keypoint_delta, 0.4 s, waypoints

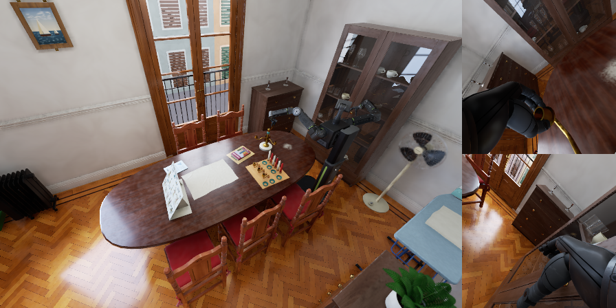R 1538 1154 2127, 0 100 0, -52 0 85, 81, tips 13 -10 103, 18 89 104, 3 90 105, -11 90 102, -24 88 86. L 544 1266 1993, -11 99 4, -66 -4 -75, 18, tips 13 -24 104, 21 -54 105, 5 -54 105, -9 -36 47, -18 -35 43. Base. Camera 1497, 2 66 75, 100 -3 0

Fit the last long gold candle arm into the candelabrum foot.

R500500499 L501530499510500511491499490t502477491i498510497m499511495r500500500l501501500 B500500499
